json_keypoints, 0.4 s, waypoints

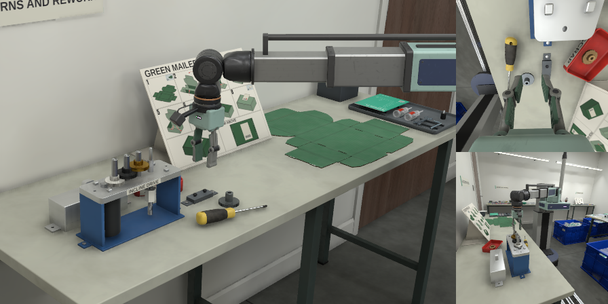R 535 -581 919, 0 0 -100, 0 -100 0, 36. Camera 1678 520 1581, -69 -62 -38, -68 73 5
{"arm": {"points": [534.7, -580.2, 1039.4, 535.3, -552.7, 919.3, 535.1, -608.4, 919.4]}}

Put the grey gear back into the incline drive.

{"arm": {"points": [461.9, -559.5, 959.4, 461.7, -531.5, 839.4, 461.6, -587.2, 839.4]}}
